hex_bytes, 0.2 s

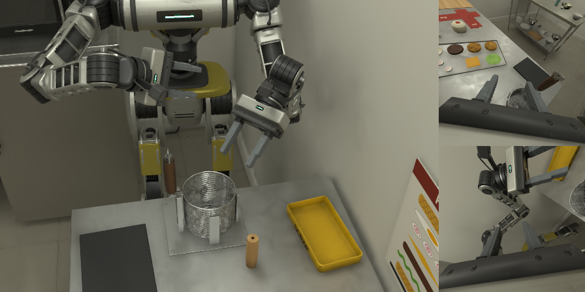R -58 666 979, 79 43 45, -19 86 -48, 44. L 39 773 863, -51 58 -64, -78 0 62, 57. Camera 1891, 0 65 76, 100 0 0

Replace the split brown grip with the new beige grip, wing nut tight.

87B8AE8446847A58F399E8008008008008008007B3
